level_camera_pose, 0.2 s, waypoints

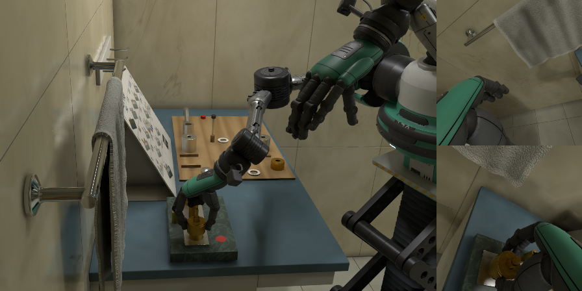R -19 598 944, 0 100 0, -99 0 15, 35, tips 14 21 124, 24 71 125, 6 71 125, -10 42 57, -22 41 52. L 182 267 734, 0 100 0, 89 0 45, 96, tips 15 12 123, 21 -106 124, 4 -106 125, -13 -107 122, -28 -104 102. Base. Camera 669, 2 39 92, 100 -5 0
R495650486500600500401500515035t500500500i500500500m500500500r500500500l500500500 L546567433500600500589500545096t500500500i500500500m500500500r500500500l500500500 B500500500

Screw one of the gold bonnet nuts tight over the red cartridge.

R495649486500600501416499555020t503515497i499493498m500495498r500500499
